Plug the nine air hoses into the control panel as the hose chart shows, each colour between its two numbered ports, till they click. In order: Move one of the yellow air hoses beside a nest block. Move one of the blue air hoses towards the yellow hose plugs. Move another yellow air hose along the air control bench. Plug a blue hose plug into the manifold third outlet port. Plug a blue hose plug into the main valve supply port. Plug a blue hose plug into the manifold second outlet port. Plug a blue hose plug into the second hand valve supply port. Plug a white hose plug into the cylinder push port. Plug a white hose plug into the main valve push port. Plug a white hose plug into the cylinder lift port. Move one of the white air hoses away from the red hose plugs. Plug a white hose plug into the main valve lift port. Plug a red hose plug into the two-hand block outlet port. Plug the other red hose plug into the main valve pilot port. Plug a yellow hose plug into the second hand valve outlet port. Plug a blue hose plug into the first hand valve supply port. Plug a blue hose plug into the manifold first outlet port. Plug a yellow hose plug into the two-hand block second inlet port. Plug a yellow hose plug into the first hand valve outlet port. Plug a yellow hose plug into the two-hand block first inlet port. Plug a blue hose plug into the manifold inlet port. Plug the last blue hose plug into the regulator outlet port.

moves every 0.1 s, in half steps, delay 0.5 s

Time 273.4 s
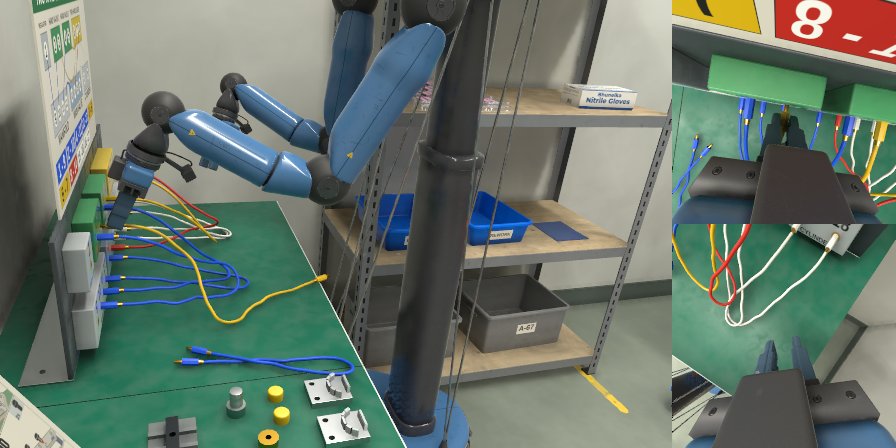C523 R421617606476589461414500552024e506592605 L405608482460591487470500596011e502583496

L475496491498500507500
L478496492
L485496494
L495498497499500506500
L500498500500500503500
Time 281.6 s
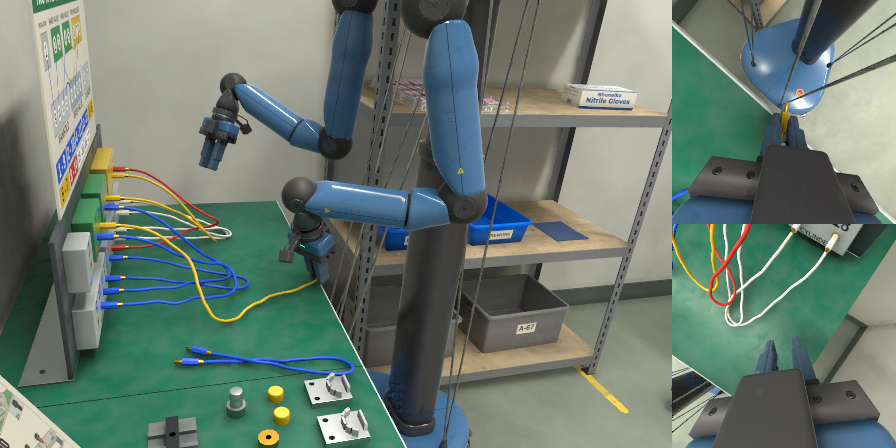C523 R421617606476589461414500552024e506592605 L503650520522594526576500435011e569588497

L492488503
hold
L500500500
hold
hold
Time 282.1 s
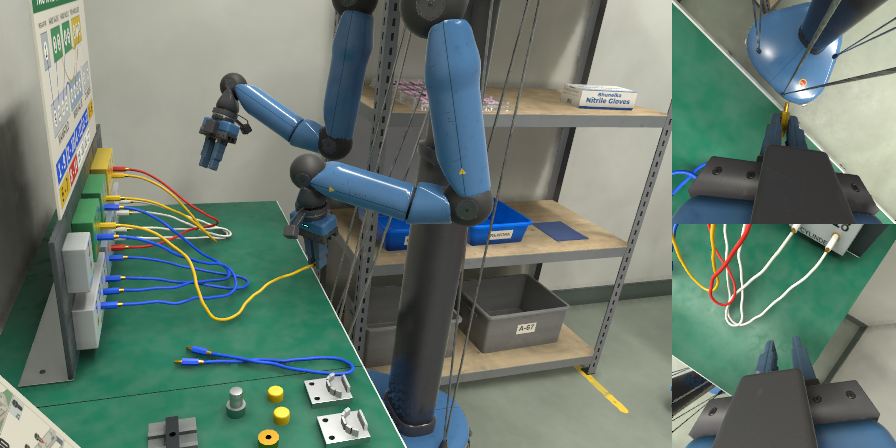C523 R421617606476589461414500552024e506592605 L501640521512598516581500441011e571588493

hold
L502502499
hold
hold
L500498500
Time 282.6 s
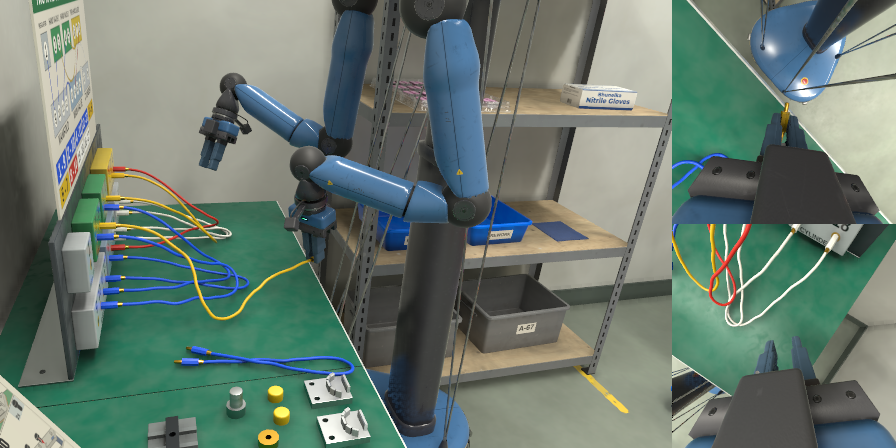C523 R421617606476589461414500552024e506592605 L500638522511598516582500443011e570588493

hold
L489492506500492500500
L470480516500476500500
L456472525502466499500
L452468526503464498500
L452468526502462499500
L452468526503462500500
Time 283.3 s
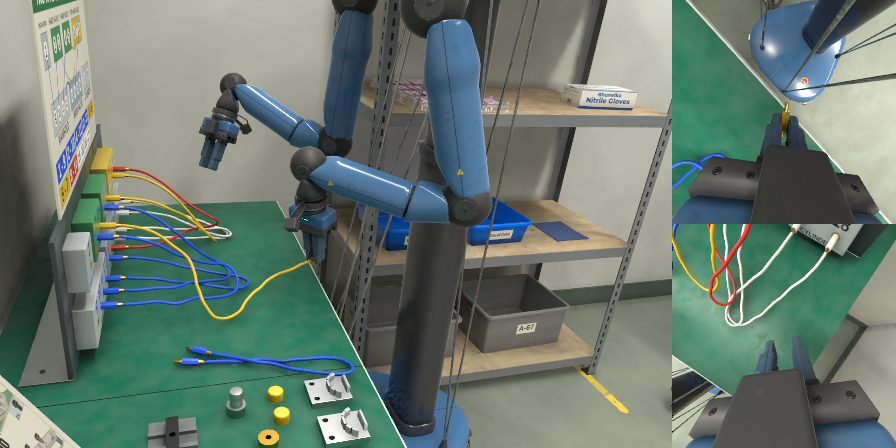C523 R421617606476589461414500552024e506592605 L500638522511598516583500444011e570588493

L454470526503464500500
L454470526503464500500
L453468525503462500500
L452468526503462500500
L452470526503464500500
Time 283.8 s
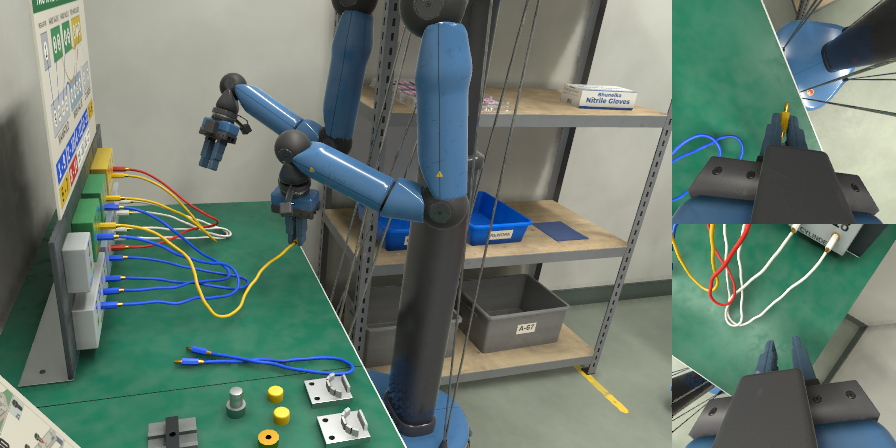C523 R421617606477589461414500552024e506592605 L487631529506598520596499473011e560590495

L453470525503464500500
L453468525503464500500
L454468526503462500500
L453470525503462500500
L453472522502464503500
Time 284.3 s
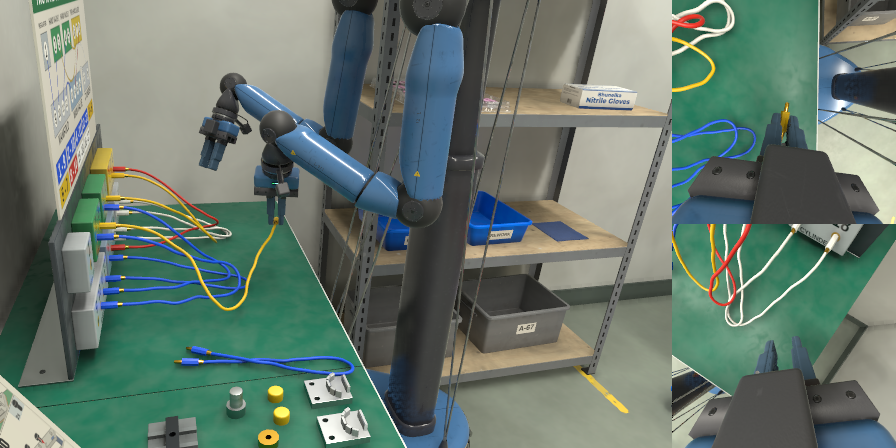C523 R421617606476589461414500552024e506592605 L474622536498597523600500509011e548592498

L454476519502464503500
L456480515503462500500
L457484511503462500500
L458488508502464503500
L458492505500464503500
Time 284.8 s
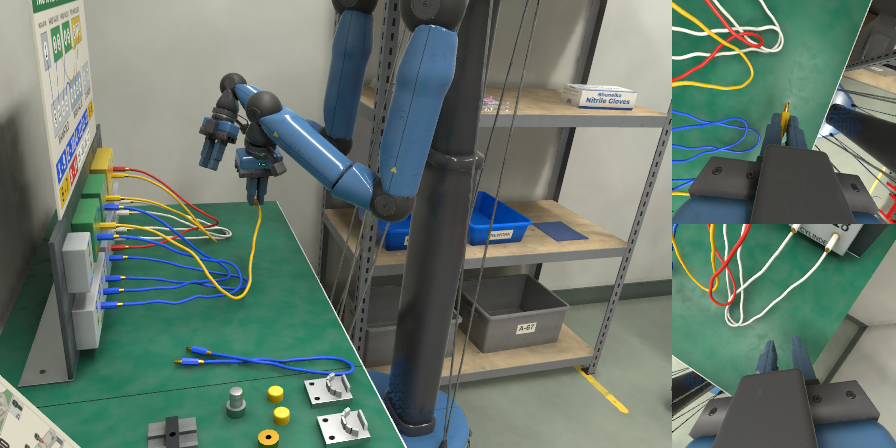C523 R421617606476589461414500552024e506592605 L461614543490597523590499543011e535592503

L457492504501462502500
L457492504502462503500
L458494502502464503500
L458494502501464502500
L458494502500462503500
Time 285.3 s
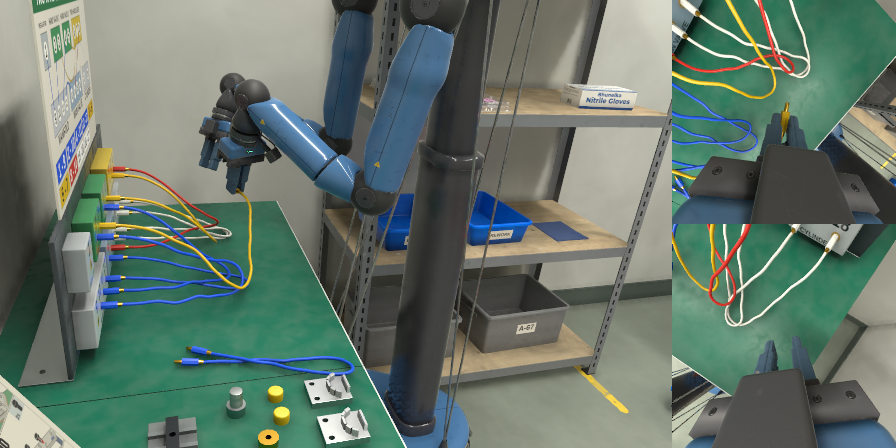C523 R421617606476589461414500552024e506592605 L449609546480596520569499572011e526590507

L458492502500462503500
L460492504501464502500
L460492504501464502500
L458492502500464503500
L458494502500464503500
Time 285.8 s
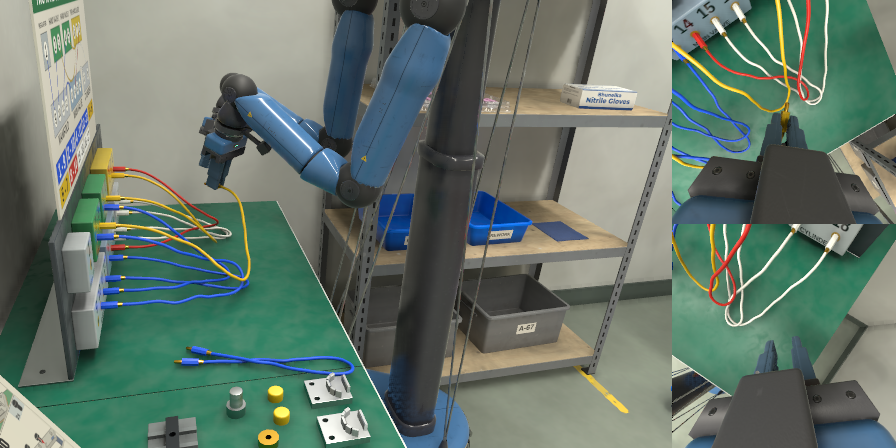C523 R421617606476589461414500552024e506592605 L437608547473595513539499592011e519588510

L457494504501462504500
L453494502500462503500
L442496498500464503500
L426500490500472503500
L410508480500482503500
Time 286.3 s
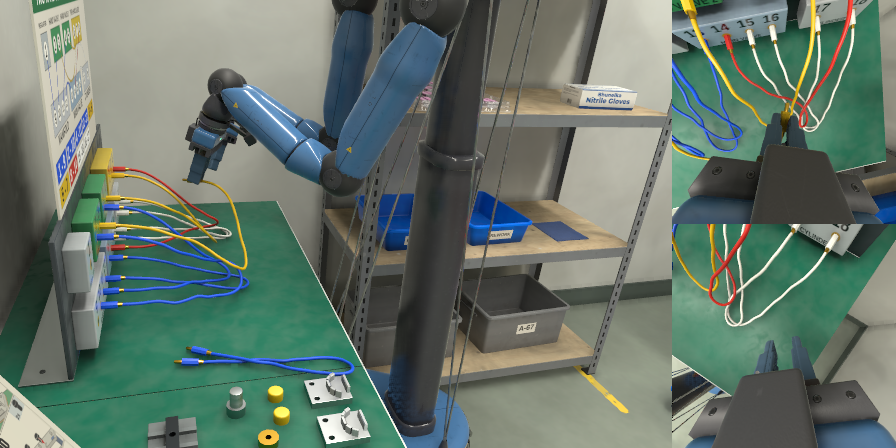C523 R421617606476589461414500552024e506592605 L425606548468595502505500600011e510585515

L405512473501492502500
L410510474
L433506479500500500500
L464502487
L488498494
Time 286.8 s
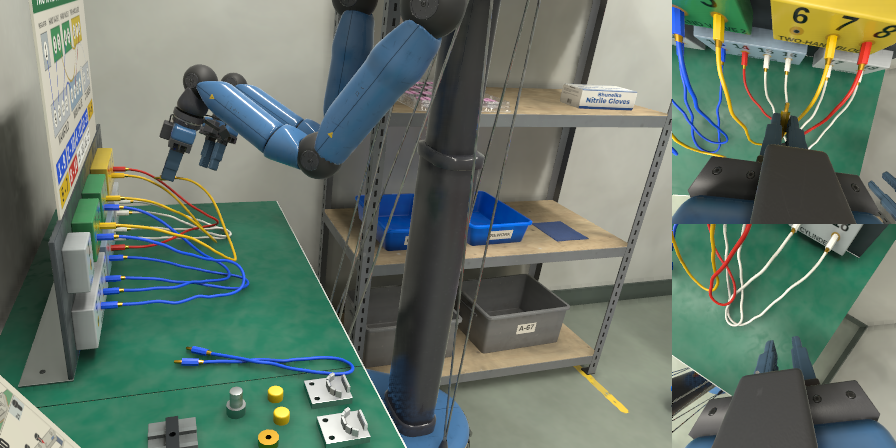C523 R421617606476589461414500552024e506592605 L408606547467594491474500596011e498578520

hold
L500498500
hold
hold
hold
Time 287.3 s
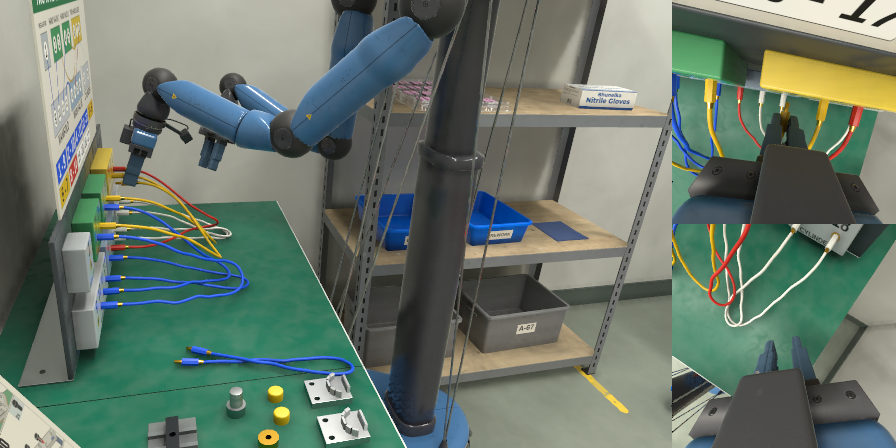C523 R421617606477589461414500552024e506592605 L390608541467594491471500596011e484567521

hold
L497498500498498501500
L493498498498496501500
L490498497
L489500496
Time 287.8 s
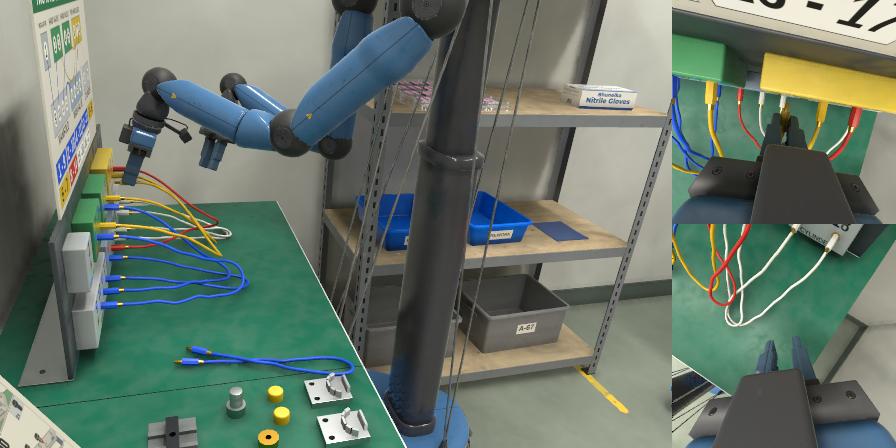C523 R421617606477589461414500552024e506592605 L390608541467594491471500596011e484567521

L489500496
L488498497
L488498497
L485498494
L482498494500500503500
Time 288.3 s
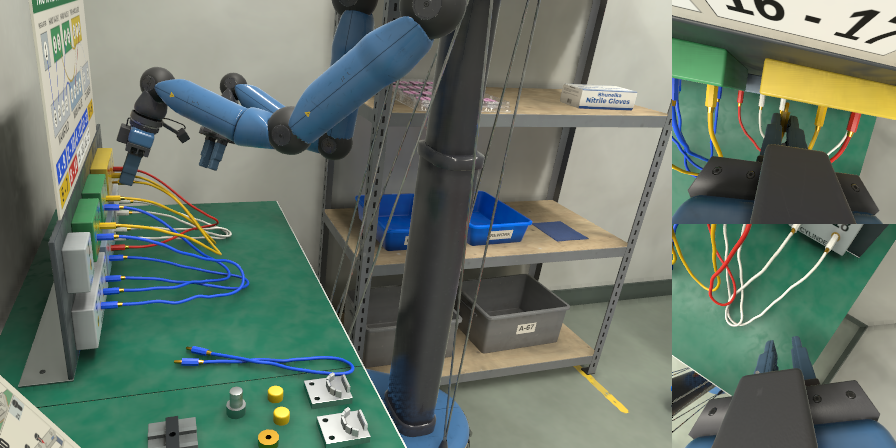C523 R421617606476589461414500552024e506592605 L389608541467594489470500595011e483566521

L479496493498498504500
L477496493
L475496491499500506500
L475496491
L479494493
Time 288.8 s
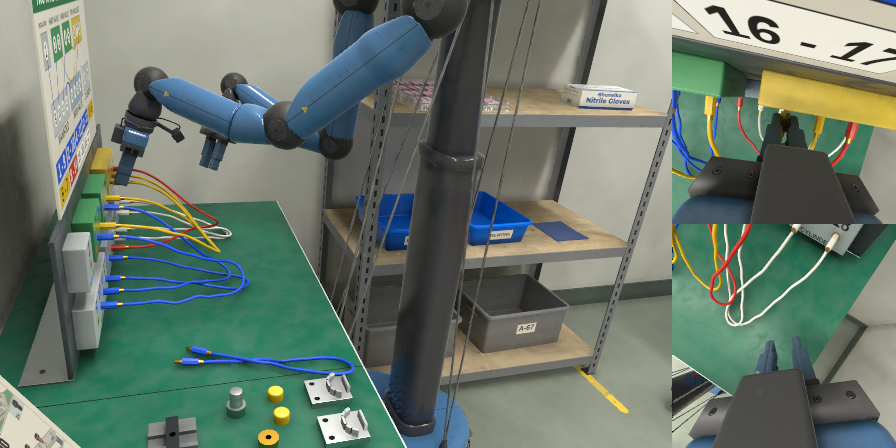C523 R421617606476589461414500552024e506592605 L386608540468594490470500595011e480564521

L486496496
L496496498
L502498499500500503500
L506498501
L506498501
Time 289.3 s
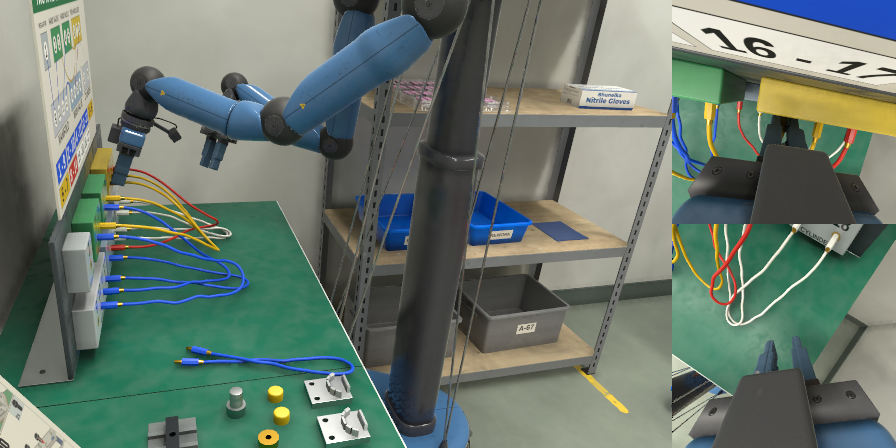C523 R422617606476589461414500552024e506592605 L385608540468594489470501595011e478562521

hold
hold
L506498501500500500512
hold
hold
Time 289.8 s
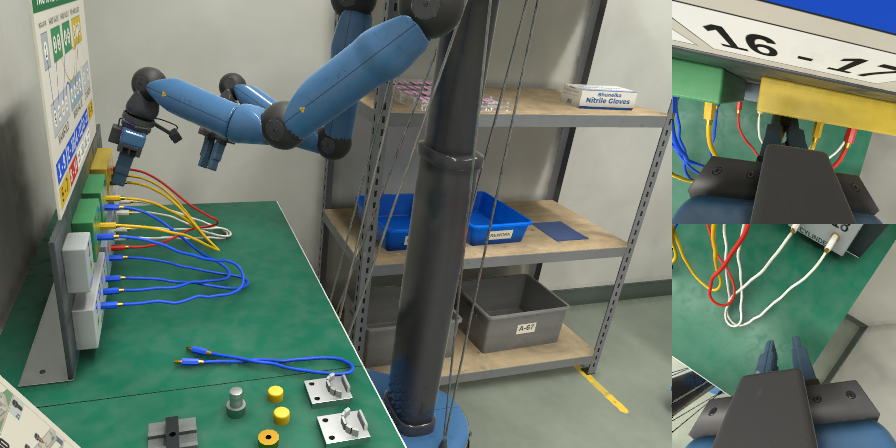C523 R420617606477589461414500552024e506592605 L385608540467594489470500595011e480563521

hold
hold
hold
L507490502
L519470505
L544464514
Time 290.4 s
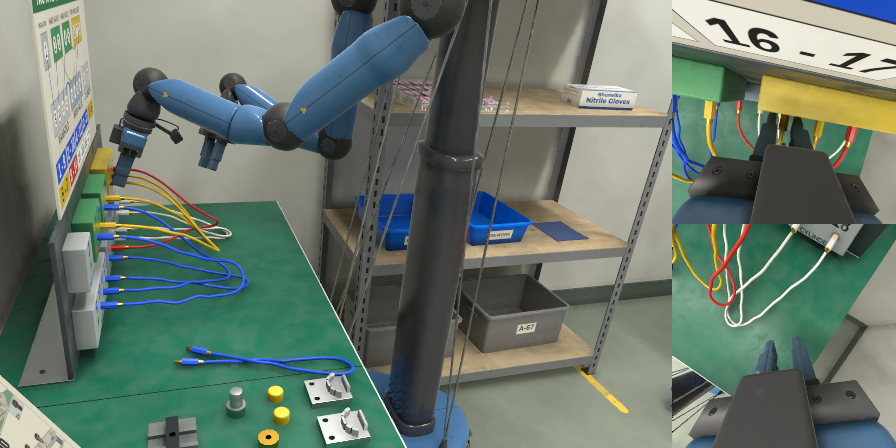C523 R421617606477589461414500552024e506592605 L385608540466594489470500595023e480564521

L577472523
L600482526
L607494519
L607504502500502500500
L603514485499506498500
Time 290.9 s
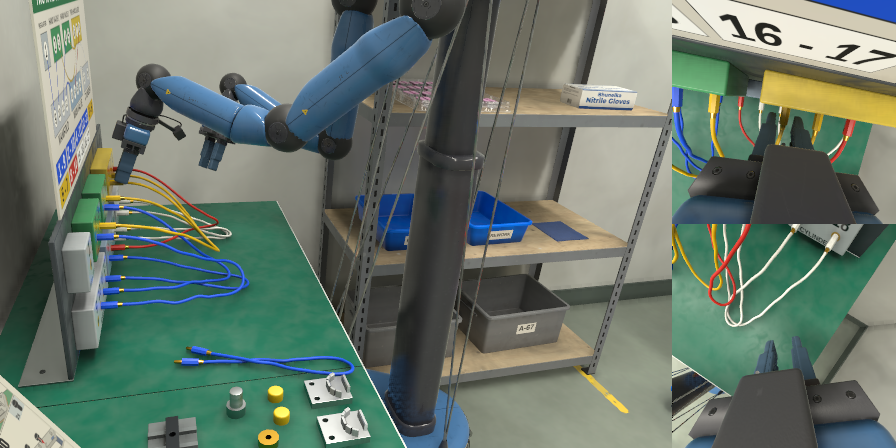C523 R421617606477589461414500552024e506592605 L387605540466594489470500595023e482565521

L602522470499510498500
L599524460500510500500
L594526451500510500500
L585528440500512500500
L571528426498512501500
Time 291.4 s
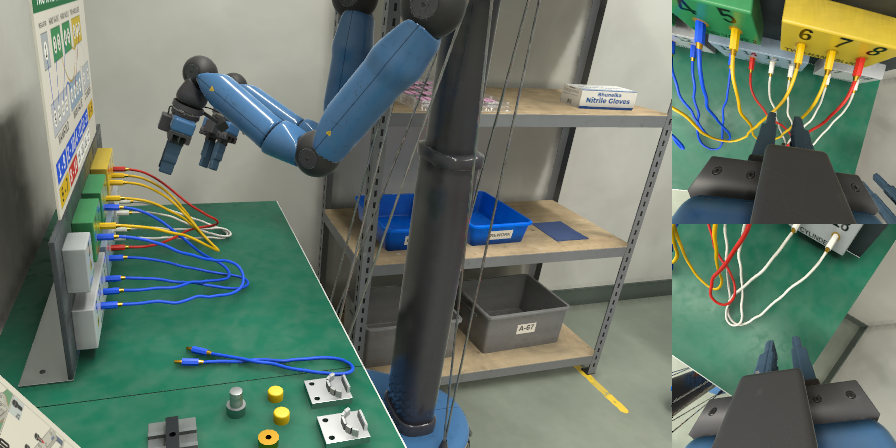C523 R421617606477589461414500552024e506592605 L413601545465593490471499596023e499578520

L557528414498514501500
L543528407498514501500
L535526403498514501500
L531526401498516501500
L531526401500516503500
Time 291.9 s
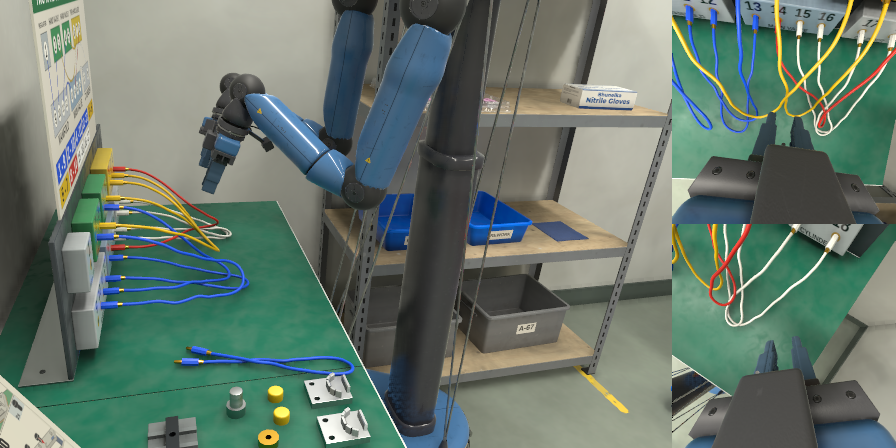C523 R421617606477589461414500552024e506592605 L439607533464593494481499598023e524590508

L531526401500514503500
L530526402498514501500
L528528401498514501500
L524530399500514503500
L517534399498514501503
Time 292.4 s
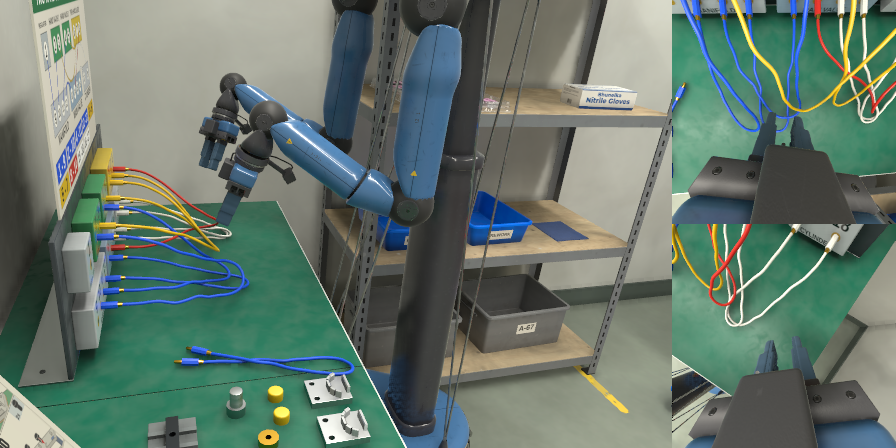C523 R421617606476589461414500552024e506592605 L451614508462592498495500600023e546592499

L508538401498514501500
L497544403498514501507
L488550405498512501500
L484548413498510501503
L483544421498510501500
